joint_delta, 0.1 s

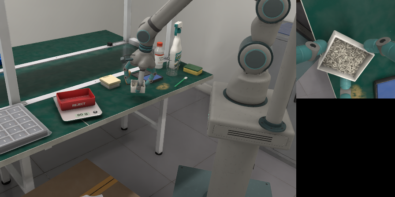R joints 5 -5 40 104 -5 32 74, 487 -119 823, 15 -6 -99, 25 -96 9, 72, tips 0 -45 179, 39 22 179, -42 24 179. Camera 196 1142 1463, 16 -86 -48, -97 -22 6

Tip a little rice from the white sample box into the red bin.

R469517485466477542634485t500508498i487493496m513494496
